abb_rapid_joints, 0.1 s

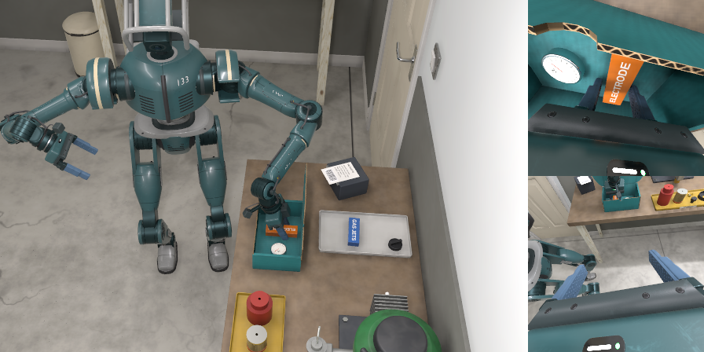R joints 31 66 -2 117 -60 86 -44, 375 -237 282, 14 78 -60, 99 -10 10, 110. L joints 83 52 -100 93 67 -85 124, 495 357 19, 7 35 -93, -98 20 0, 49. Torso joints 351. Base. Camera 1681 133 1547, -68 9 -73, 12 99 1
T_ROB_R: MoveAbsJ [31.3,66.2,-1.5,117.3,-59.5,86.1,-43.6], vmax, fine, tool0;
T_ROB_R: g_MoveTo 110.0;
T_ROB_L: MoveAbsJ [82.9,52.5,-100.4,93.4,66.6,-85.5,123.8], vmax, fine, tool0;
T_ROB_L: g_MoveTo 49.1;
Set_torso [350.9];
Set_base [0.0,0.0,0.0];

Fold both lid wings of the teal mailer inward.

T_ROB_R: MoveAbsJ [31.6,66.3,-1.6,117.2,-59.4,86.2,-43.4], vmax, fine, tool0;
T_ROB_L: MoveAbsJ [85.4,52.8,-101.8,94.2,68.1,-86.0,123.8], vmax, fine, tool0;
Set_torso [349.4];
Set_base [-0.1,0.1,0.0];
